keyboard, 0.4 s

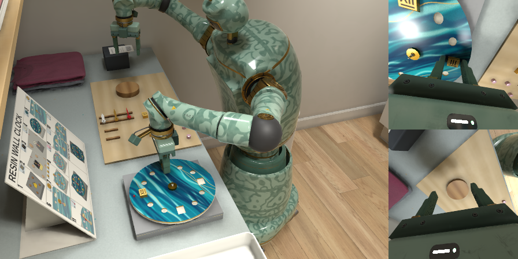R -276 657 1414, -1 100 0, 100 1 -10, 80. L -86 754 822, 2 100 0, -31 1 95, 38. Base. Camera 820, 0 60 80, 100 -1 0

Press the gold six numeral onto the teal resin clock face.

L> a2 r28 w7 z6
